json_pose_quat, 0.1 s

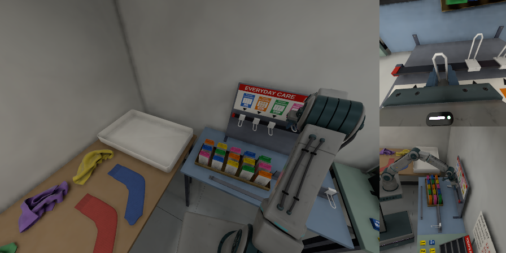R 673 -295 292, 32 -8 -94, 24 97 0, 21. Base. Camera 5 166 817, 72 14 -68, 20 -98 0
{"arm": {"position": [0.673, -0.295, 0.292], "rotation": [0.167, 0.120, 0.978, -0.020], "gripper": 0.021}, "base": [0.000, 0.000, 0.000]}

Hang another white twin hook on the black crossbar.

{"arm": {"position": [0.674, -0.296, 0.281], "gripper": 0.000}}
